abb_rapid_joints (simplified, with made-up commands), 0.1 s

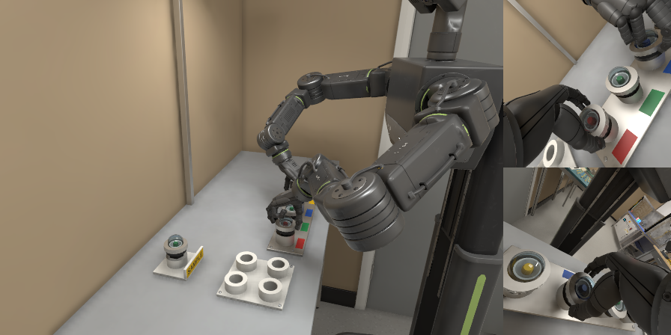R joints 81 36 -110 100 118 -69 -101, 366 -102 68, 0 0 -100, -89 45 0, 59, tips 13 3 104, 20 75 105, 5 75 106, -8 34 55, -18 33 50. L joints 60 47 -96 130 21 -66 70, 394 76 68, 0 0 -100, -90 45 0, 58, tips 13 -4 104, 20 -75 105, 5 -75 106, -8 -34 56, -18 -33 50. Torso joints 806. Base. Camera 377 892 547, 13 -92 -37, -99 -14 1
T_ROB_R: MoveAbsJ [81.2,36.2,-109.9,100.3,117.7,-69.0,-100.8], v10, fine, tool0;
T_ROB_R: g_MoveTo 59.2;
T_ROB_R: Set_thumb [13.0,3.3,104.4];
T_ROB_R: Set_index [19.7,74.8,105.4];
T_ROB_R: Set_middle [5.2,75.4,105.6];
T_ROB_R: Set_ring [-8.4,34.0,55.3];
T_ROB_R: Set_little [-17.6,32.7,49.8];
T_ROB_L: MoveAbsJ [60.0,47.1,-95.9,130.1,21.3,-66.4,69.5], v10, fine, tool0;
T_ROB_L: g_MoveTo 58.4;
T_ROB_L: Set_thumb [12.8,-3.8,104.4];
T_ROB_L: Set_index [20.2,-75.0,105.2];
T_ROB_L: Set_middle [5.3,-74.6,105.6];
T_ROB_L: Set_ring [-8.0,-33.7,55.5];
T_ROB_L: Set_little [-17.5,-33.2,50.3];
Set_torso [806.0];
Set_base [0.0,0.0,0.0];

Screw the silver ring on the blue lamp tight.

T_ROB_R: MoveAbsJ [81.2,38.5,-109.9,102.2,117.2,-64.7,-94.8], v100, fine, tool0;
T_ROB_R: g_MoveTo 37.0;
T_ROB_R: Set_thumb [12.9,15.6,104.4];
T_ROB_R: Set_index [19.7,62.4,105.4];
T_ROB_R: Set_middle [5.2,63.0,105.6];
T_ROB_R: Set_ring [-8.5,34.0,54.9];
T_ROB_R: Set_little [-17.8,32.8,49.5];
T_ROB_L: MoveAbsJ [62.3,48.6,-97.5,129.2,24.9,-59.7,61.7], v100, fine, tool0;
T_ROB_L: g_MoveTo 36.9;
T_ROB_L: Set_thumb [12.8,-12.0,104.4];
T_ROB_L: Set_index [20.2,-62.8,105.3];
T_ROB_L: Set_middle [5.3,-62.3,105.6];
T_ROB_L: Set_little [-17.3,-33.2,50.5];
Set_base [0.0,0.1,0.0];
